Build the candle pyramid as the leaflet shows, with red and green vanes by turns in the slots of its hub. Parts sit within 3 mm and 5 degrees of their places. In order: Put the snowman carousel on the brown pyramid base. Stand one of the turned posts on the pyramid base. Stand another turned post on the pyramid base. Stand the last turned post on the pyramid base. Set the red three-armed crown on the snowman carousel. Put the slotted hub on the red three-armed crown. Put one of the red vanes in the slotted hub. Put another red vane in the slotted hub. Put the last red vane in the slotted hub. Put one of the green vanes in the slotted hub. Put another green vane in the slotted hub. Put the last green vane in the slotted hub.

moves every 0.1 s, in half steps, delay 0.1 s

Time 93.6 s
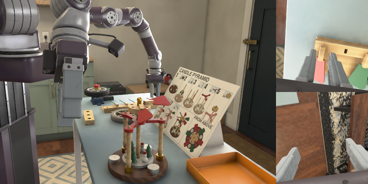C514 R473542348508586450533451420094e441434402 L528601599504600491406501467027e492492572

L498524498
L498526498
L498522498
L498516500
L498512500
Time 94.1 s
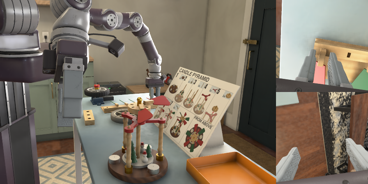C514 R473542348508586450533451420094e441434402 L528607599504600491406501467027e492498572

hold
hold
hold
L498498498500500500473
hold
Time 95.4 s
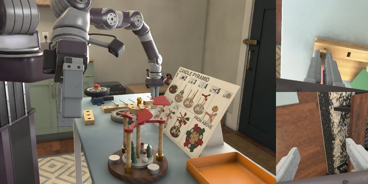C514 R473542348508586450533451420094e441434402 L528605599503600496406502467011e493495571

L497416490506508504500
L495392482502516502500
L492378469498530502500
L489376453498544502500
L485384435498562502500
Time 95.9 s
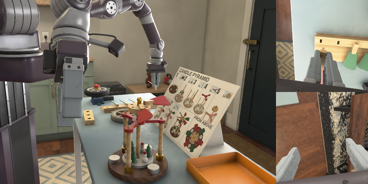C514 R473542348508586450533451420094e441434402 L527581595501600502402502479011e493470565

L482394419498578502500
L479408407498590504500
L477422399498596504500
L477438397496600504500
L477448397496602504500
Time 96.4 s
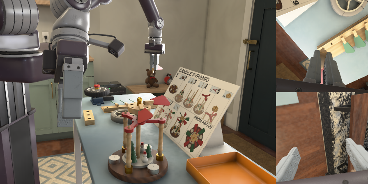C514 R473542348508586450533451420094e441434402 L523555573501600502413500550011e486443549

L477458397496602504500
L476466395496600502500
L476474395496600502500
L477478397496602502500
L477482397496602504500
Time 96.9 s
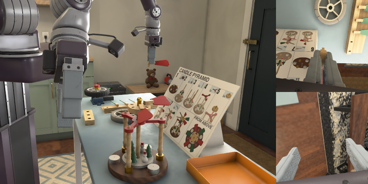C514 R473542348508586450533451420094e441434402 L517545546500600502490498599011e480431531

L477488397496602504500
L477492399496602502500
L477494399496602502500
L477496397496602502500
L477500397496602502500
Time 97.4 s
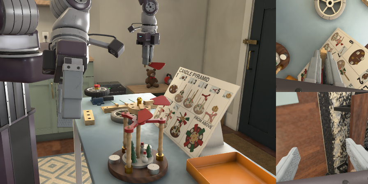C514 R473542348508586450533451420094e441434402 L512542518499600503575499566011e475426516

L479504397494602502500
L479506397494602504500
L479508399494602502500
L479510399494602502500
L477512397494600502500
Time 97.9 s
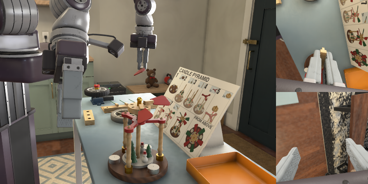C514 R473542347508586450533451420094e441434402 L506543490499600503597502477011e473427501

L479514397494600502500
L479518397494602504500
L479520397494602504500
L479522399494600502500
L479524401492598503500
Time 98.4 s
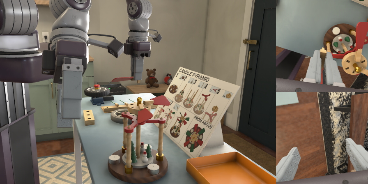C514 R473542347508586450533451420094e441434402 L501548462498600503538503408011e472432485

L480526413494586502500
L485524431494570502500
L489520453494548502500
L494518472496530500500
L497510488498514500500
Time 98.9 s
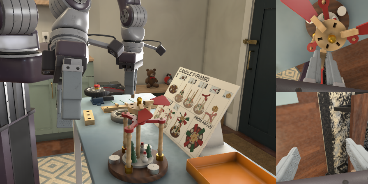C514 R473542347508586450533451420094e441434402 L496554441498600501469500405011e472440471

L498502496498504500500
hold
hold
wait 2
L498500504
L498500506
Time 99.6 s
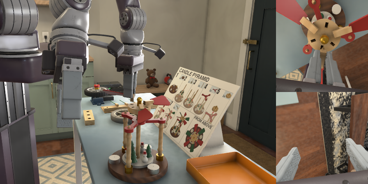C514 R473542347508586450533451420094e441434402 L496556439498600500463499407011e472442470

hold
hold
hold
L498502502
L498508502
L498508504
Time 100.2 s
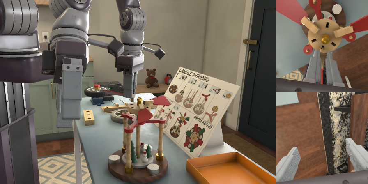C514 R473542347508586450533451420094e441434402 L496556439498600500463499407011e472442470

L498506504
L496504504
L498504502
L498504502
L498506502
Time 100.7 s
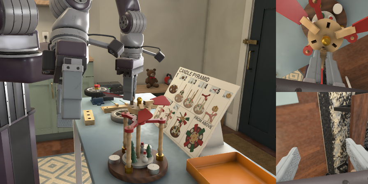C514 R473542347508586450533451420094e441434402 L496558440498600500463499407011e473443469

L498508502500502498500
L498510502500502496500
L496510504498502496500
L496508502498502496500
L498504502
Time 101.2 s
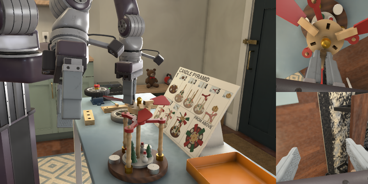C514 R473542347508586450533451420094e441434402 L496561440499600500462500407011e473444468

L498500502500500498500
hold
hold
L498498502500500500510
L498498502500500500507
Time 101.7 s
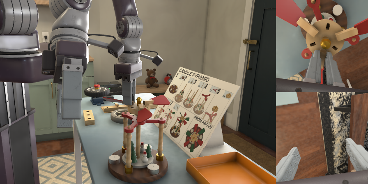C514 R473542347508586450533451420094e441434402 L496562440501600499462500408011e473445468

hold
hold
hold
hold
hold
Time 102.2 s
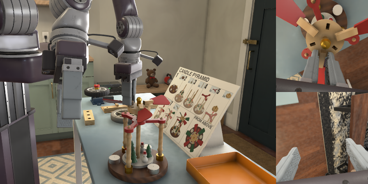C514 R473542347508586450533451420094e441434402 L496562439501600499462500408018e473445468

hold
L500476504
L499454510498494498500
L493448539496464498500
L487456573494432502509
L485476593496412504500
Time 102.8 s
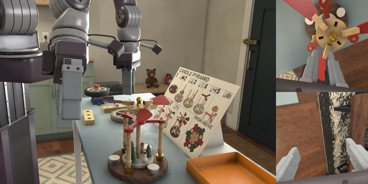C514 R473542347508587451533451420094e441434402 L495553445502600497479498402018e470438473

L483498599500402506500
L483512599503398508500
L483518597505400510500
L483520595507400508500
L483522593509400507500
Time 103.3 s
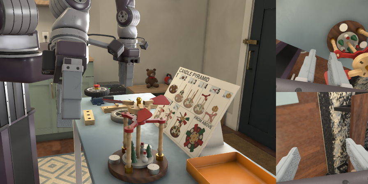C514 R473542347508587450533451420094e441434402 L491554471498600496564499423027e472432487

L481524594509400507500e525512538
L483526591510398505500e525516540
L482528589512398505500
L482528586512400505500
L482530584512400503500
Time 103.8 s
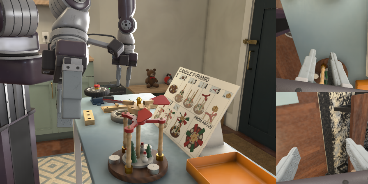C514 R473542348508586450533451420094e440434402 L488561495493600499600507507027e479435498

L482532584512400501500
L482532582512400501500
L480534580514400501500
L480534578514400499500
L482534578514402499500
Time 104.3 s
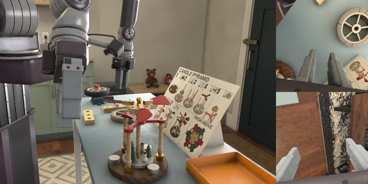C514 R473542348508586450533451420094e440434402 L484569517491600501553504585027e489441514

L484534577516402497500
L484534577518402497500
L484534579518402495500
L484536583520402493500
L486536585521400490500
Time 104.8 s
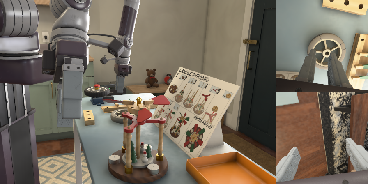C514 R473542348508586450533451420094e440434402 L481578538491599505464492593027e490451535

L486538587523402490500
L484540589525402488500
L485542591525404486500
L485542593527406484500
L485544591529410484500
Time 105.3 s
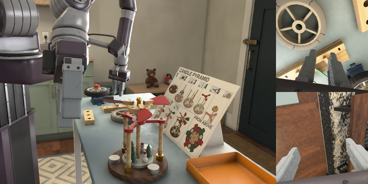C514 R473542348508586450533451420094e440434402 L477589563492598518404488526027e485462553

L486542581527424486500
L489536565521440486500
L493528545515460491500
L496520526512476493500
L497510512506488498500
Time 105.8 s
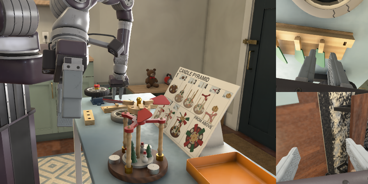C514 R473542348508586450533451420094e440434402 L475599580489595530405499469027e481474563

hold
L498500500
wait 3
L500498498
L500498496
hold
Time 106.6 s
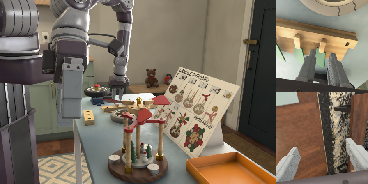C514 R473542348508586450533451420094e440434402 L474600581489594531406500466027e481476563

hold
hold
L498514500
L498526500
L500528500502500498500
L500524498
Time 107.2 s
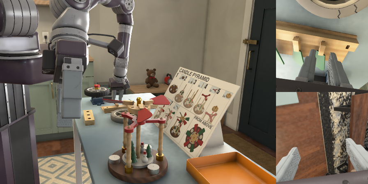C514 R473542348508586450533451420094e440434402 L474602581489594531406500466027e482479564

L498518498
L498510498
L500504500
hold
hold
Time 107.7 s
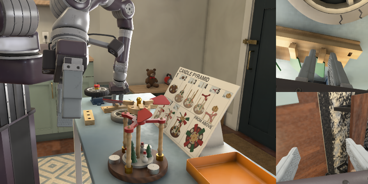C514 R473542348508586450533451420094e440434402 L475607581490594532406501466027e482484564

L498500498500500500473
hold
hold
hold
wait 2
L498480498506500502500
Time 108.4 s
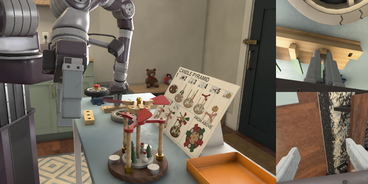C514 R473542348508586450533451420094e440434402 L475607581490594532406501466011e482484564

L500464498512500505500
L502454494513502507500
L503448484511508507500
L509436457503522510500
L517426429495538514500
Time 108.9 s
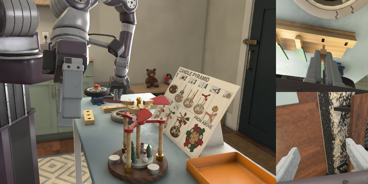C514 R473542348508586450533451420094e440434402 L475597578487591540404500471011e486477558

L521426408491550517500
L523432396491558519500
L526436392493566517500
L528440392493570517500
L528442390493572515500
